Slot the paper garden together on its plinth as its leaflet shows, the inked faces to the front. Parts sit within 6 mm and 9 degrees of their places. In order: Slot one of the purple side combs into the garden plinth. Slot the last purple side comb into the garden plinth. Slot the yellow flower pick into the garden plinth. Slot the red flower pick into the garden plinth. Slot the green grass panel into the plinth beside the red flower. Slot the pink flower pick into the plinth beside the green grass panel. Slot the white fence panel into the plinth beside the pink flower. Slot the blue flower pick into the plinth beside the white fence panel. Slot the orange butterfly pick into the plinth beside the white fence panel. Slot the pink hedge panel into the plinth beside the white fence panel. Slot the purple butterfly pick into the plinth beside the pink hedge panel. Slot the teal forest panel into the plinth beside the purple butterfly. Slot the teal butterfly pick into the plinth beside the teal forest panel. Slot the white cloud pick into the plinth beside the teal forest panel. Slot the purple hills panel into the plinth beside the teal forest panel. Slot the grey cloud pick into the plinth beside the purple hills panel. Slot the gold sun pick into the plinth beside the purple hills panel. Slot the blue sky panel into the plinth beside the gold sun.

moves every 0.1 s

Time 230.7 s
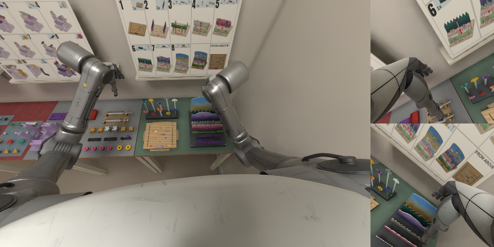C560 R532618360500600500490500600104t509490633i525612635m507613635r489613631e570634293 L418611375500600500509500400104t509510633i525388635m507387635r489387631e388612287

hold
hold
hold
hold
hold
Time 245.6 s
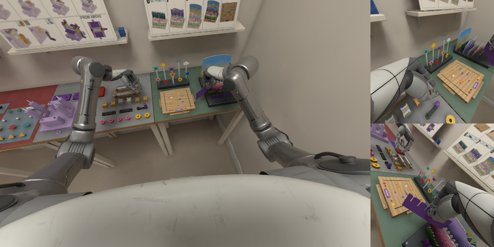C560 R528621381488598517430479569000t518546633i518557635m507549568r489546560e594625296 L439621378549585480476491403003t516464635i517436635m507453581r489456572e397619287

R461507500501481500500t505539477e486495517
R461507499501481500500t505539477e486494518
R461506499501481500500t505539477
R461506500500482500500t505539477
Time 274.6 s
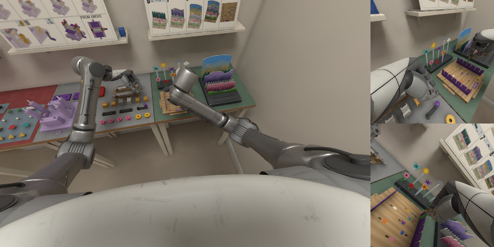C560 R499623385512595528480475595000t518546633i518557635m507548567r489547560e565623309 L439621378549585480476491403003t516464635i517436635m507453581r489456572e398619287

R506514458497501499500t504538477e506516478
R505517466t504538478
R504513476t505538478
R503509486t504538478
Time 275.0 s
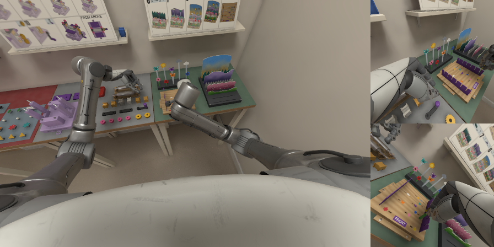C560 R500629371513596526480477595000t518546633i518557635m507548567r489547560e568629301 L439621378549585480476491403003t516464635i517436635m507453581r489456572e398619287

R502504494t504538478
Rt504538478
Rt504538478
Rt504538478
Rt504538478
Rt504538478
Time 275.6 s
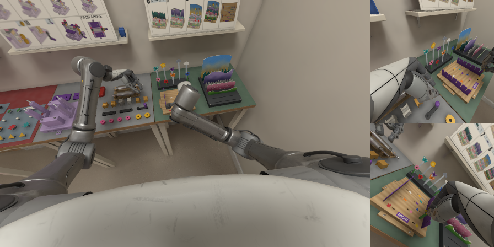C560 R501630370513596526480477595000t518546633i518557635m507548567r489547560e568630299 L439621378549585480476491403003t516464635i517436635m507453581r489456572e398619287

R501502498t504538478
R502509495502500501500t504538478
R502513495t504538478
R502513496t504537478
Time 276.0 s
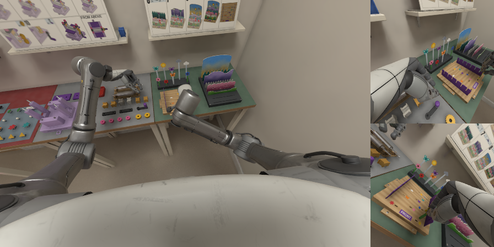C560 R501634368513595527480476595000t518546633i518557635m507548567r489547560e570631297 L439621378549585480476491403003t516464635i517436635m507453581r489456572e398619287

R501509498t504537478
R501504499t504537478
Rt504538478
Rt504537478
Rt504537478
Rt504537478i509459472
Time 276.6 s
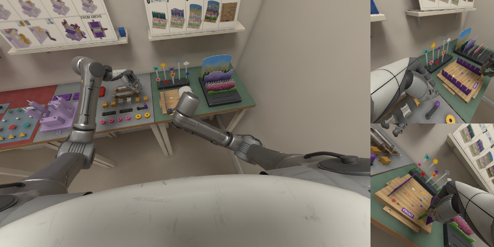C560 R501636368513595527480476595000t518546633i518557635m507548567r489547560e571632295 L439621378549585480476491403003t516464635i517436635m507453581r489456572e398619287

Rt504537478
Rt504537478
Rt504537478
Rt504537478
R501500499t504537478
R501502499t504537479
R501504499t504537479
R501504499t504537479
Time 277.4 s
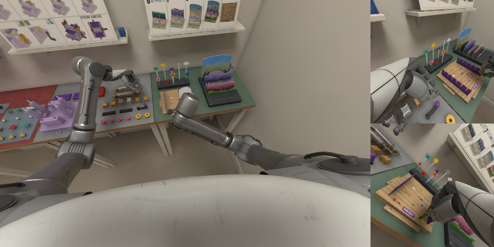C560 R501637368513595527480476595000t518546633i518557635m507548567r489547560e571632295 L439621378549585480476491403003t516464635i517436635m507453581r489456572e398619287

R501504499t504537479
Rt504537478
Rt504537478
Rt504537479
Rt504537479
R500500500t504537479
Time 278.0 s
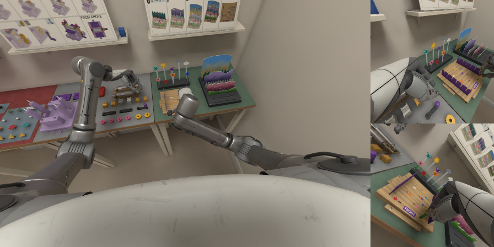C560 R501638368513595527480476595000t518546633i518557635m507548567r489547560e571633294 L439621378549585480476491403003t516464635i517436635m507453581r489456572e398619287

R500504500t504537478
R501505499t504537478
Rt504537479
R501500499t504537479
Rt504537478
Rt504537478
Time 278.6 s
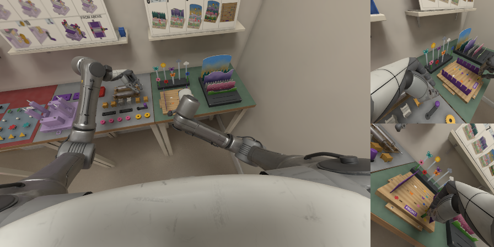C560 R501640368513595527480476595000t518546633i518557635m507548567r489547560e571633293 L439621378549585480476491403003t516464635i517436635m507453581r489456572e398619287

Rt502522490i505475487
Rt500502499i500497499
Rt500499500i500501500
Ri500501500
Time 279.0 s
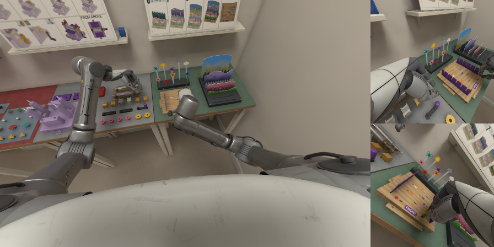C560 R501640368513595527480476595000t517543633i518559635m507548567r489547560e571633293 L439621378549585480476491403003t516464635i517436635m507453581r489456572e398619287

hold
Rt500500499i500500499
Rt500497499i500504499
Rt499494501i499506500m500499505r500498505
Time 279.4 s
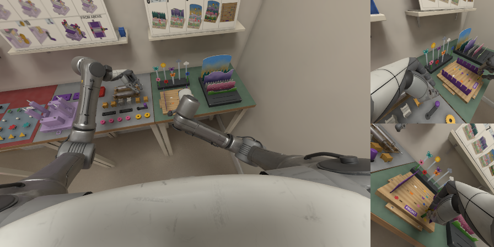C560 R501640368513595527480476595000t517542633i518561634m507548567r489547560e571633293 L439621378549585480476491403003t516464635i517436635m507453581r489456572e398619287

Rt499493501i499506500m500499504r500497507
Rt499496502i499503501m500499508r500497507
R501495499m500500504r500499505e501498505
R501487499m500500503r500499504e499496508
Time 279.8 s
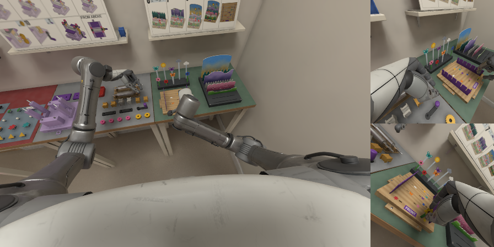C560 R501639368513595527480476595004t516536635i517566636m507547575r489544569e572633294 L439621378549585480476491403003t516464635i517436635m507453581r489456572e398619287

R497477498501500500500i500499500m500500502r500500503e492494512
R491468497501500499500m500500502e484492517
R484467503501500498500m500500502
R475476517501499498500m500500502
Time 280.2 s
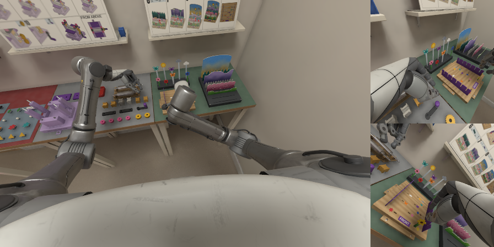C560 R496626370514595529480474594003t516536635i517565636m507547577r489544571e566629301 L439621378549585480476491403003t516464635i517436635m507453581r489456572e397619287

R469487529502499498500m500500502
R468494536502499498500m500500502
R468499540502499498500m500500502e479475530
R470504542502499499500e486469534
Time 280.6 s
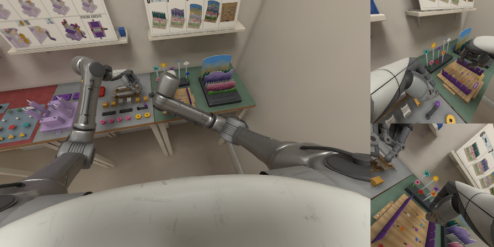C560 R482625386517594530478474594003t516536635i517565636m507547580r489544571e554621312 L439621378549585480476491403003t516464635i517436635m507453581r489456572e398619287

R474508543503499499500e485473527
R477512544503498499500e480479518
R480515543e478481514
R485515542502499500500e479481512
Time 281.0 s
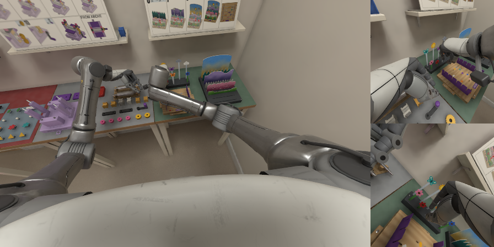C560 R472631405520593532476473593003t516536635i517565636m507547580r489544571e545610322 L439621378549585480476491403003t516464635i517436635m507453581r489456572e398619287

R490513536e481483510
R494510527
R498506517
hold
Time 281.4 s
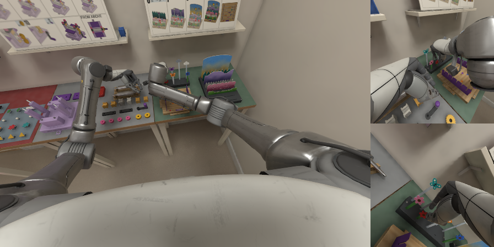C560 R470635416520592533475472593003t516536635i517565636m507547580r489544571e539604325 L439621378549585480476491403003t516464635i517436635m507453581r489456572e398619287

hold
hold
hold
R501505500
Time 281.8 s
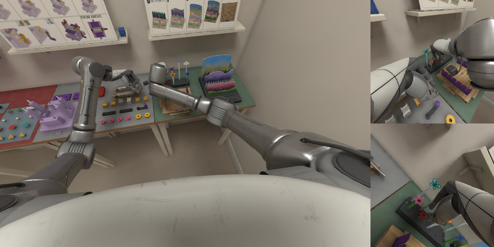C560 R470635416519592534475471593003t516536635i517565636m507547580r489544571e539605325 L439621378549585480476491403003t516464635i517436635m507453581r489456572e398619287

R501511500
R500513499
R501511499
R501506499
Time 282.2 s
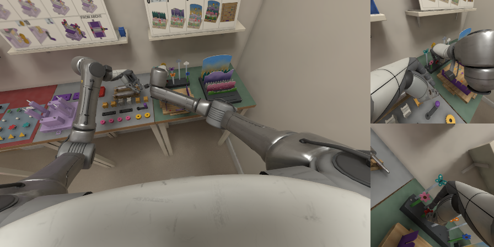C560 R469640416519592534475471593003t516536635i517565636m507547580r489544571e538606324 L439621378549585480476491403003t516464635i517436635m507453581r489456572e398619287

hold
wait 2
R502499499t501505500i500496500
Rt501506500i500495500
Rt501506500i501494500
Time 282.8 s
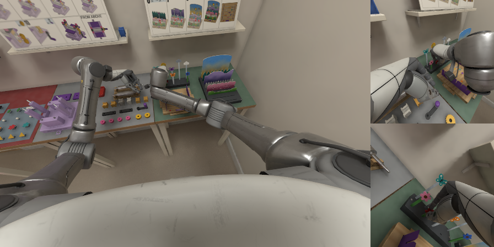C560 R469640416519592534475471593000t517540635i517562636m507547580r489544571e538606324 L439621378549585480476491403003t516464635i517436635m507453581r489456572e398619287

Rt501506500i501494500
Rt501503500
Rt501513495i502488495m500500499r500500499
Rt504529485i506472484m500500497r500500497
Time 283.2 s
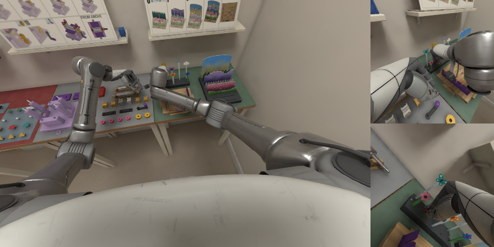C560 R469640416519592534475471593000t517543635i518557636m507547580r489544571e538606324 L439621378549585480476491403003t516464635i517436635m507453581r489456572e398619287

Rt506543474i509461473m500500496
R501496499t506542474r500500497
R501492499t506541475m500500497r500500497
R501488499t505540476i509461474m500500497r500500497
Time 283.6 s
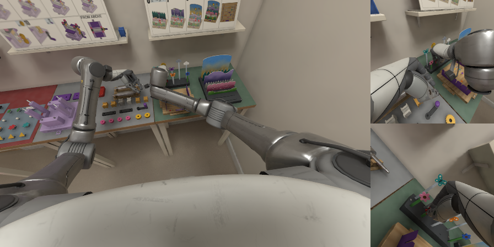C560 R470639416519592534475471593000t518546633i518557635m507547576r489544567e538606324 L439621378549585480476491403003t516464635i517436635m507453581r489456572e398619287

R501485499t505540476i509460473m500500497r500500497
R501478498t505540476m500500497r500501497
R502469495t505539476m500500497r500501497
R505468483t505539476m500500497r500501497e508497505
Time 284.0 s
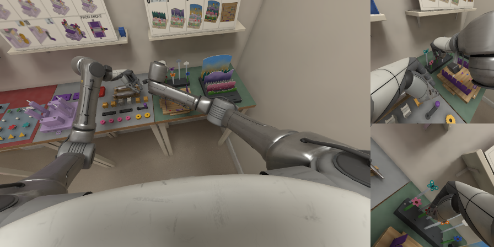C560 R470630415519592534475471592000t518546633i518557635m507547572r489545563e539604325 L439621378549585480476491403003t516464635i517436635m507453581r489456572e398619287

R508475466499501499500t505539476m500500497r500501498e513506499
R512487454498501499500t505539476m500501497e515516491
R513498447498501499500t505539477r500502499e514522484
R514505445498502499500t505539477m500501499e513525480
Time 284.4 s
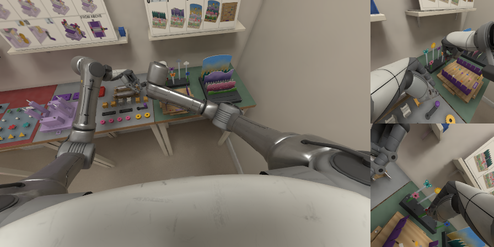C560 R474624398519592533476472593000t518546633i518557635m507548568r489546561e546611322 L439621378549585480476491403003t516464635i517436635m507453581r489456572e398619287

R514509445497502499500t505539477e511524478
R513511446497502499500t505539476e509523478
R513510448t505539477e508521478
R511509456498502499500t505539477e506518480
